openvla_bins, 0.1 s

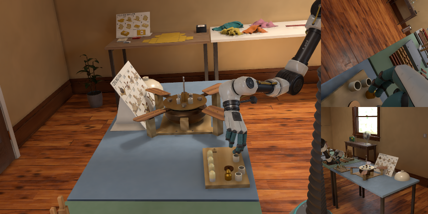R 281 154 1291, -16 94 32, 24 35 -91, 33, tips 15 23 125, 24 71 125, 6 71 126, -10 41 66, -22 39 59. Base. Camera 1524, -9 -92 -38

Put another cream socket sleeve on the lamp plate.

128 128 128 128 128 128 88 128 128 128 128 128 128 128 128 128 128 128 128 128 128 128 133 137 126
